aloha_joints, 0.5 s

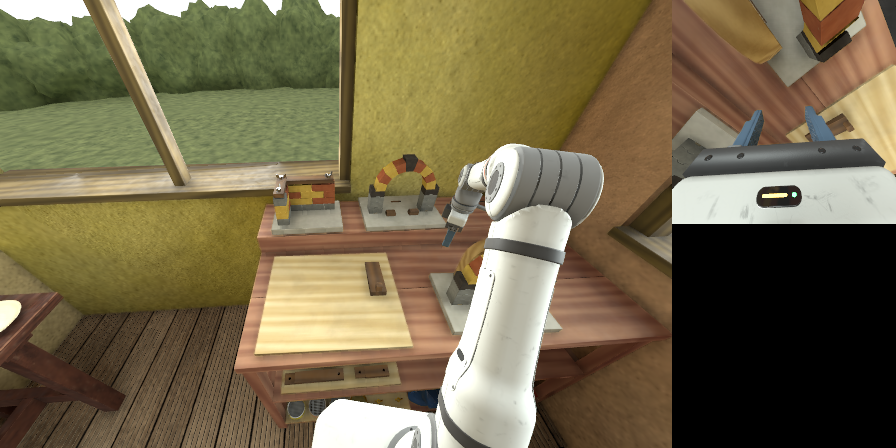R joints 14 34 87 1 58 -79, 640 -137 215, 2 1 -100, -91 42 -2, 60. Torso joints 531. Base. Head 8 39. Camera 9 161 753, 77 10 -63, 13 -99 0
[0.239, 0.587, 1.513, 0.022, 1.021, -1.387, 0.55, 0.531, 0.000, 0.000, 0.000, 0.134, 0.687]

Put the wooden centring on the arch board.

[0.396, 0.634, 1.316, 0.008, 1.183, -1.913, 0.55, 0.531, 0.000, 0.000, 0.000, 0.134, 0.687]
